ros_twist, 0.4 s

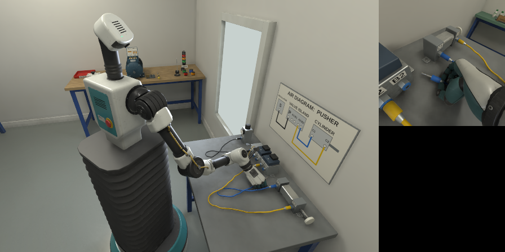R 394 -582 -4, 37 -16 -91, -40 -92 0, 0, tips 18 35 106, 19 55 107, 7 43 72, -10 41 64, -21 39 58. Base. Camera -447 -729 892, 66 51 -55, 61 -79 -1

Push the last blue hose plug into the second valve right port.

twist: {linear: {x: -0.001, y: 0.000, z: 0.012}, angular: {x: 0.00, y: 0.00, z: 0.00}}
gripper: {position: 0.001}
thumb: {thumb_x: -0.003, thumb_y: -0.011, thumb_z: 0.005}
index: {index_x: -0.003, index_y: 0.011, index_z: 0.009}
middle: {middle_x: 0.000, middle_y: 0.000, middle_z: -0.007}
ring: {ring_x: 0.000, ring_y: 0.000, ring_z: -0.008}
little: {little_x: 0.000, little_y: 0.002, little_z: -0.007}
cmd_vel: {linear: {x: 0.000, y: 0.000}, angular: {z: 0.000}}
